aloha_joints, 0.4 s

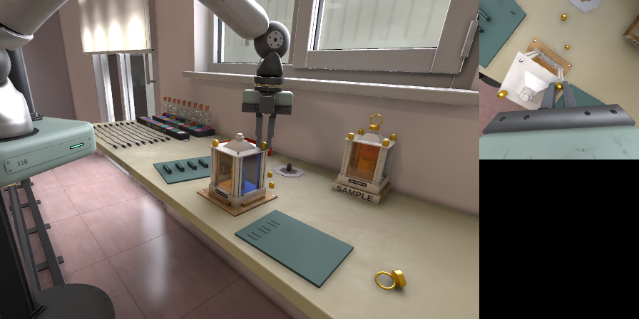R joints -18 45 2 80 -1 55 -79, 622 197 889, 0 0 -100, 99 15 0, 14. Torso joints 498. Base. Camera 715 -400 1052, -23 91 -33, 96 26 5
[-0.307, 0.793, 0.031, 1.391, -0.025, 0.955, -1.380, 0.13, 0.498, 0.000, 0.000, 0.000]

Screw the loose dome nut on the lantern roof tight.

[-0.445, 0.798, -0.188, 1.392, 0.163, 0.963, -0.612, 0.00, 0.497, 0.000, 0.000, 0.000]
